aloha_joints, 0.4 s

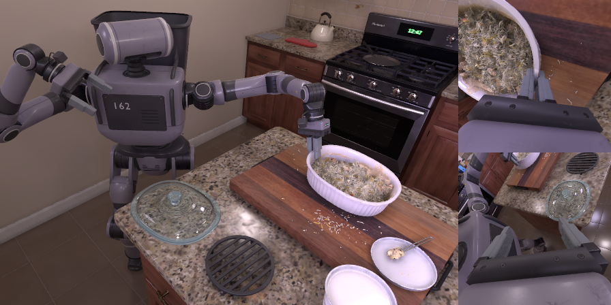R joints 85 29 -31 112 -71 89 21, 334 -47 292, 3 81 -58, 95 -21 -25, 94. L joints 53 105 -40 89 -87 86 -59, 340 644 115, 29 15 -94, -69 -65 -32, 11. Torso joints 320. Camera 1197 304 707, -82 5 -57, 2 100 4
[0.933, 1.824, -0.691, 1.557, -1.516, 1.504, -1.024, 0.11, 1.476, 0.501, -0.543, 1.959, -1.233, 1.545, 0.358, 1.00, 0.320]

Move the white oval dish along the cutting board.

[0.908, 1.725, -0.517, 1.452, -1.577, 1.678, -1.067, 0.00, 1.472, 0.504, -0.540, 1.963, -1.232, 1.544, 0.357, 1.00, 0.321]
